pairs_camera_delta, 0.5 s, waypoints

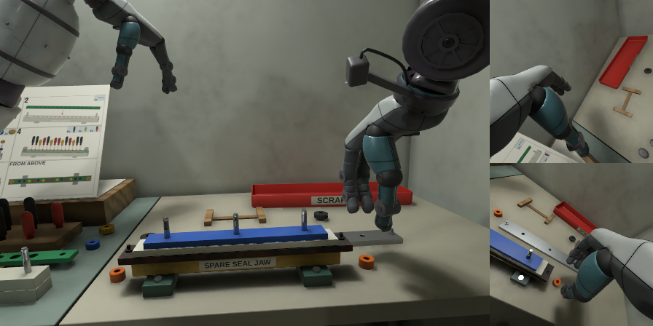R 188 67 430, 4 98 17, -5 -17 98, 49, tips 21 23 153, 34 92 155, 9 93 155. L -219 -177 639, 4 98 17, -53 17 -83, 119, tips 21 13 152, 30 -130 154, 6 -130 154. Base. Camera 242, -3 -98 -17

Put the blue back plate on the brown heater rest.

R: position x=-44 y=-31 z=-8 grip=+1 thumb thumb_x=+0 thumb_y=+0 thumb_z=+0 index index_x=+0 index_y=+1 index_z=+0 middle middle_x=+0 middle_y=+0 middle_z=+0 | L: position x=+0 y=+1 z=+0 rotation rx=+0.1 ry=+0.0 rz=+0.2 | base forward=+0 left=+0 turn_left=+0.0
